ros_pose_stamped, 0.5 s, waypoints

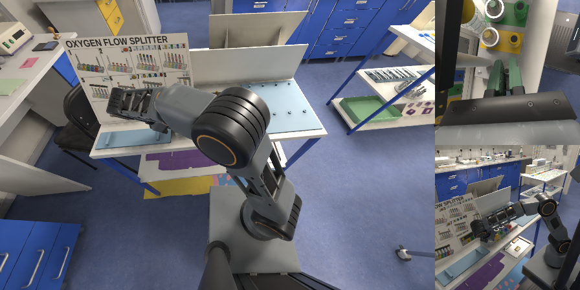R 364 308 68, 27 -59 -76, -91 -41 0, 9. Base. Camera 8 166 495, 52 -1 -86, -1 -100 0
pose: {position: {x: 0.3639, y: 0.3079, z: 0.0676}, orientation: {x: 0.788, y: -0.508, z: 0.293, w: 0.188}}
gripper: {position: 0.0092}
base: {forward: 0.0000, left: 0.0000, turn_left: 0.000}

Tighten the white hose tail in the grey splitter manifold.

pose: {position: {x: 0.3660, y: 0.3094, z: 0.0667}, orientation: {x: 0.667, y: -0.661, z: 0.245, w: 0.241}}
gripper: {position: 0.0000}
base: {forward: 0.0002, left: 0.0001, turn_left: 0.000}
